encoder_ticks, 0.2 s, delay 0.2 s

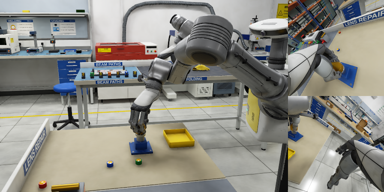R joints 100 61 -56 113 -94 90 -118, 509 -83 1043, 0 0 -100, 97 24 0, 104, tips 9 -10 133, 25 112 135, 7 113 135, -11 113 131. L joints 118 63 -110 129 89 -93 150, 570 248 908, 1 0 -100, -38 -93 0, 30, tips 15 -27 134, 26 -73 135, 7 -74 135, -11 -69 131. Torso joints 524. Camera 396 1100 1282, 18 -94 -28, -98 -18 0
3185,2744,1413,3334,976,3070,705,104,9,-10,133,25,112,135,7,113,135,-11,113,131,3390,2763,797,3512,3057,988,3751,30,15,-27,134,26,-73,135,7,-74,135,-11,-69,131,524

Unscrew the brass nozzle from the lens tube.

3184,2745,1413,3336,976,3069,706,104,9,-10,133,25,112,135,7,113,135,-11,113,131,3454,2636,710,3316,3372,962,4014,15,17,-56,124,23,-56,130,6,-66,132,-11,-69,131,525
